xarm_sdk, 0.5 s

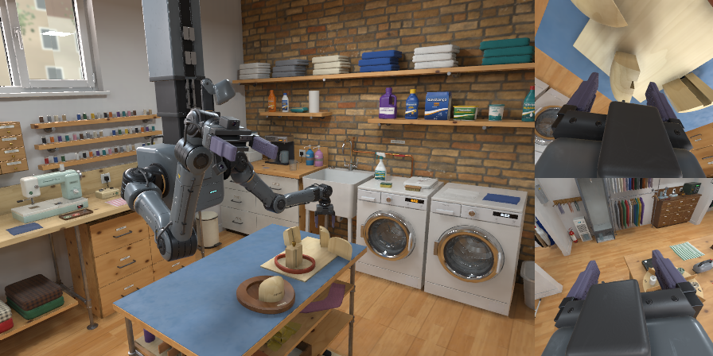R 684 -376 786, 95 -24 -21, -22 -97 10, 94. L 190 826 139, 1 1 -100, -82 -58 -1, 84. Base. Camera 1154 -928 903, -60 76 -23, 79 61 -3
right.set_servo_cartesian([683.8, -376.3, 785.7, 153.7, -76.5, 12.7])
right.set_gripper_position(850)
left.set_servo_cartesian([189.6, 826.0, 139.5, -179.5, 0.0, -54.7])
left.set_gripper_position(762)
base.move(0.0, 0.0, 0.0)

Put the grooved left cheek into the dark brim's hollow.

right.set_servo_cartesian([683.8, -376.5, 785.9, 153.8, -76.5, 12.6])
left.set_servo_cartesian([186.0, 832.8, 136.5, -180.0, 0.0, -56.2])
base.move(-0.2, -0.1, 0.0)
